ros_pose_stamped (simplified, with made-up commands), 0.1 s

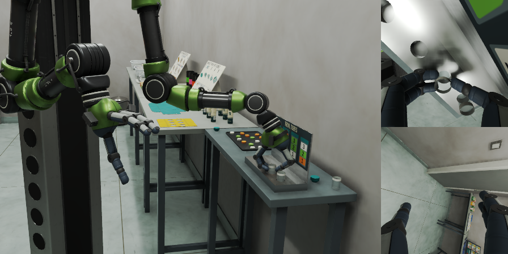R 429 -274 230, 83 -13 -54, 53 -8 84, 126, tips 0 -75 146, 12 74 147, -12 74 147. L 540 303 28, 0 0 -100, 100 -2 0, 18, tips 0 18 129, 12 -18 131, -12 -17 130. Base. Camera 894 -847 484, -49 83 -26, 86 51 3
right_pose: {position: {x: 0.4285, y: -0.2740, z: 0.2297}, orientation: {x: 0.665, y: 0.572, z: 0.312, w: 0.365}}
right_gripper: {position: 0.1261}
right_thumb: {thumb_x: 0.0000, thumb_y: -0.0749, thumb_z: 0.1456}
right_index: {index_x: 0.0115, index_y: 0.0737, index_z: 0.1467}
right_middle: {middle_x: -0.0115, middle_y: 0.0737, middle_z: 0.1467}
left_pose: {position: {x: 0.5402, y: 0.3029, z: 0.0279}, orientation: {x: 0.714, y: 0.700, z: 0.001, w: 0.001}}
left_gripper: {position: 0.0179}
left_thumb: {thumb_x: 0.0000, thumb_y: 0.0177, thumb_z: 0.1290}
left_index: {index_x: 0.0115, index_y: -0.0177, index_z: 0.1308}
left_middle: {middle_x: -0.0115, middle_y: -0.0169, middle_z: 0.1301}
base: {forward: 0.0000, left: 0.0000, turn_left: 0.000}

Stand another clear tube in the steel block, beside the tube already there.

right_pose: {position: {x: 0.4285, y: -0.2739, z: 0.2297}, orientation: {x: 0.665, y: 0.572, z: 0.312, w: 0.365}}
right_index: {index_x: 0.0115, index_y: 0.0736, index_z: 0.1468}
right_middle: {middle_x: -0.0115, middle_y: 0.0736, middle_z: 0.1468}
left_pose: {position: {x: 0.5400, y: 0.3028, z: 0.0279}, orientation: {x: 0.714, y: 0.700, z: 0.001, w: 0.001}}
left_gripper: {position: 0.0144}
left_thumb: {thumb_x: 0.0000, thumb_y: 0.0167, thumb_z: 0.1290}
left_index: {index_x: 0.0115, index_y: -0.0162, index_z: 0.1303}
left_middle: {middle_x: -0.0115, middle_y: -0.0154, middle_z: 0.1296}
base: {forward: 0.0000, left: -0.0002, turn_left: 0.000}
